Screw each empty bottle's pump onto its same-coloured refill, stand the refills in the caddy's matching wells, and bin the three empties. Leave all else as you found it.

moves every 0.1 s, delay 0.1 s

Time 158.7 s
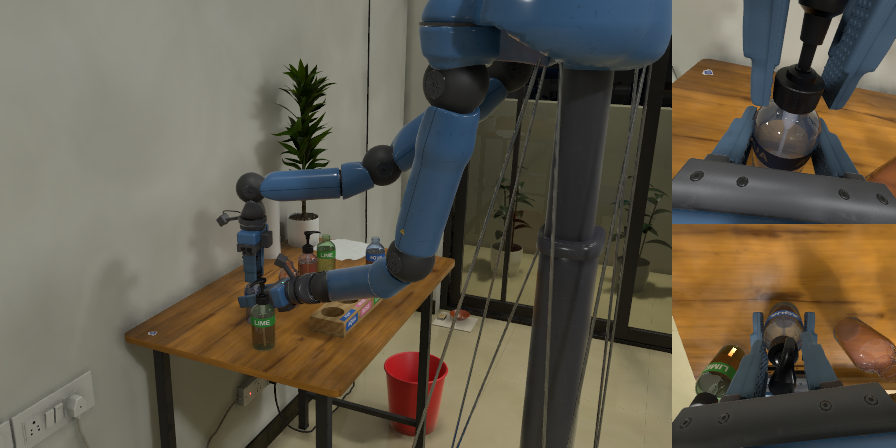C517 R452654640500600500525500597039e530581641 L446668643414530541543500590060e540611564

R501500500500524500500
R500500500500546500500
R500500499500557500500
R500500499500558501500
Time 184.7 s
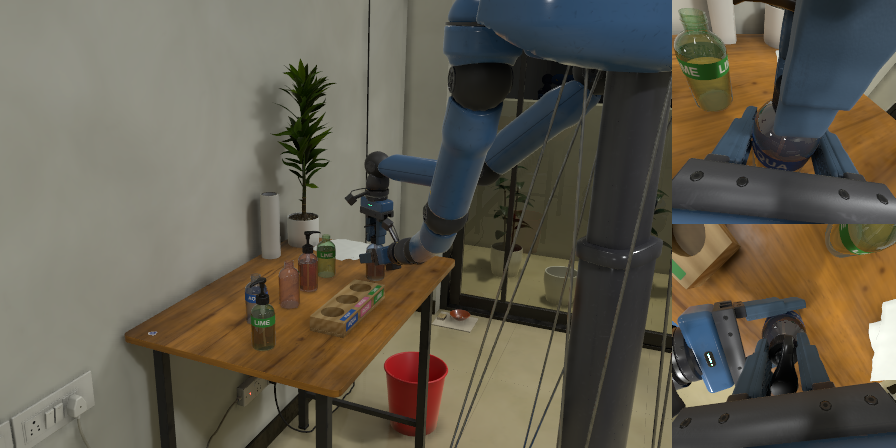C517 R532655715500600500443500582030e597588669 L529668720451537579585500553060e564601609

R500500499500519500500
R500500499500512500500
hold
hold
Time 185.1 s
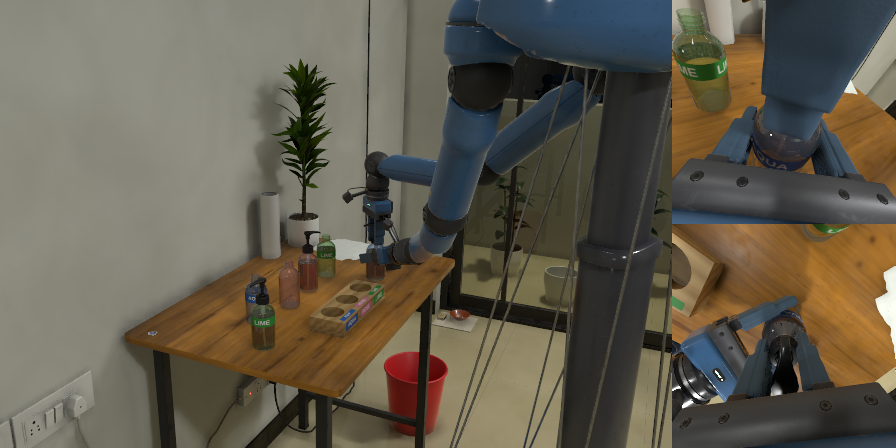C517 R532655715500600501464500593030e597588669 L529668721452537580586500552060e564602608

L500500500500500500500
hold
hold
hold
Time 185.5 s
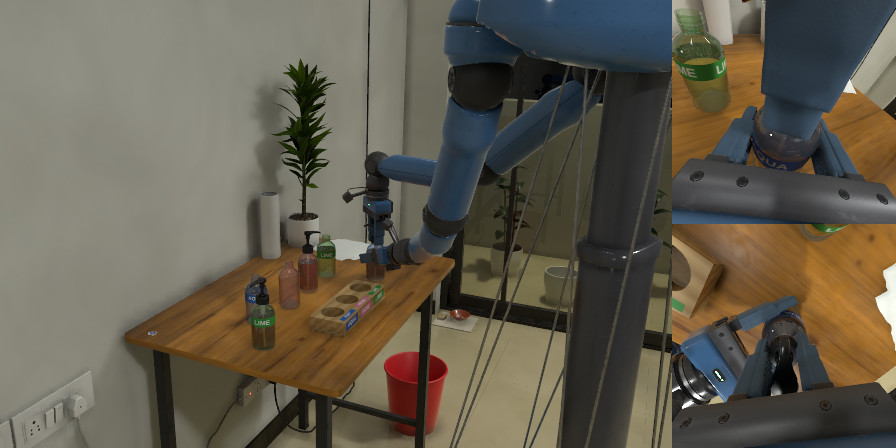C517 R532655715500600501464500593030e597588669 L529668721452537580586500551060e564602608

L500500500500500500500
hold
hold
hold
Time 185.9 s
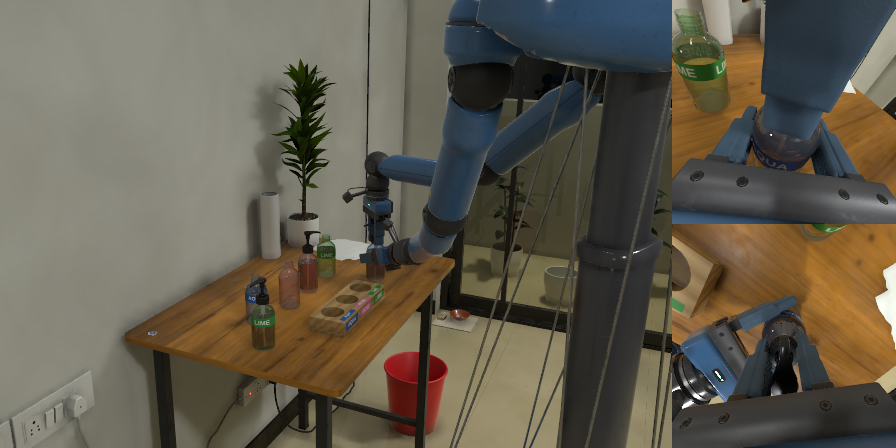C517 R532655715500600501465499594030e597588669 L529668721453537580586500551060e564602608

hold
L500500500500500500518
hold
hold
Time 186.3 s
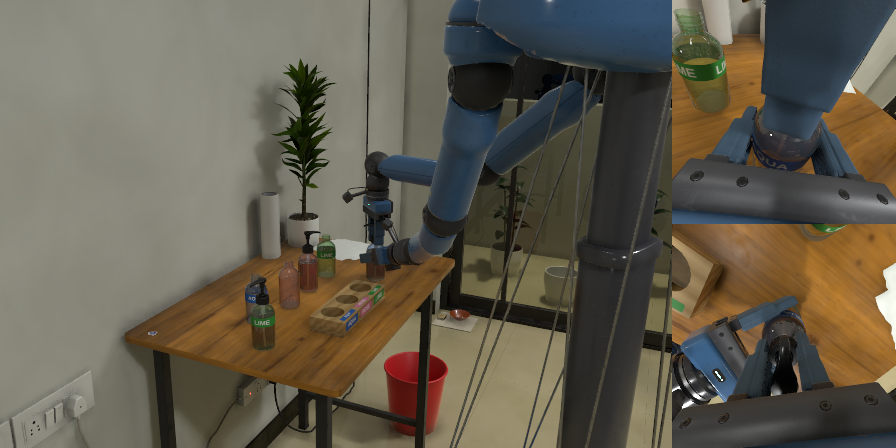C517 R532655715500600501465500594030e597588669 L529668721453537580586500551060e564602608

hold
hold
hold
hold
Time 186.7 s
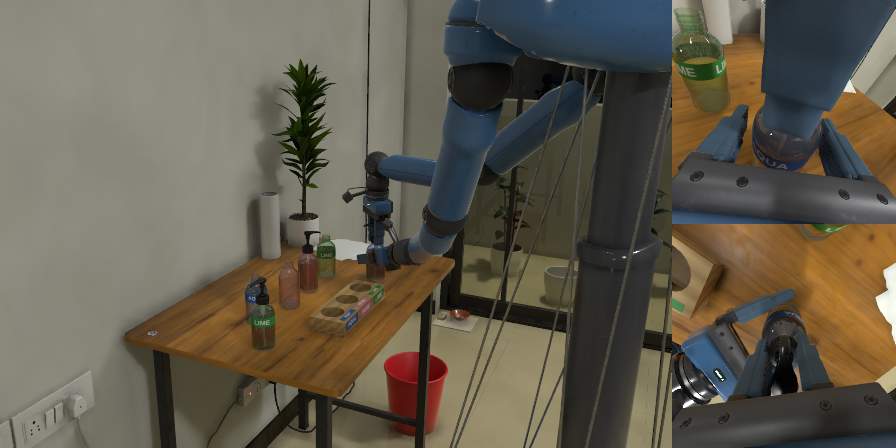C517 R532655715500600501465500594030e597588669 L529668721453537580586500551078e564602608

hold
L503496493500497500500
L508492485
R501499500 L516489474
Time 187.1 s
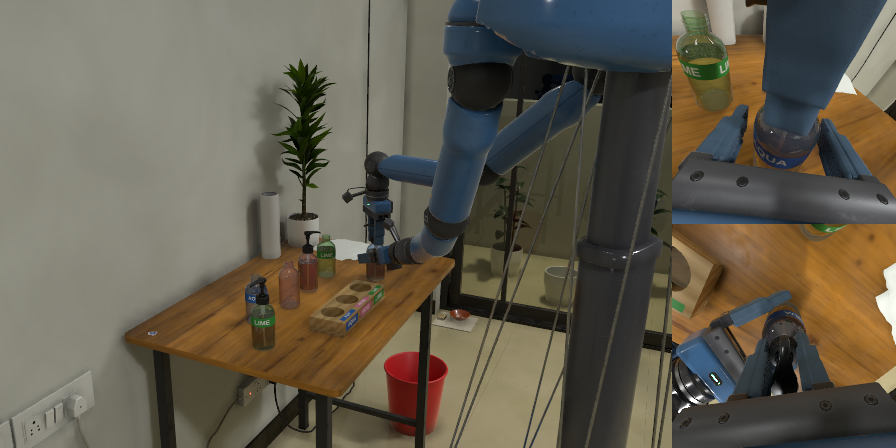C517 R532655715500600500465500594030e597588669 L531667718451537579585500553078e565605602

R501497500 L519485468
R500488499 L517486471
R499478499500499500500 L512490478500499499500
R496472495500495500500 L505494482502495495500
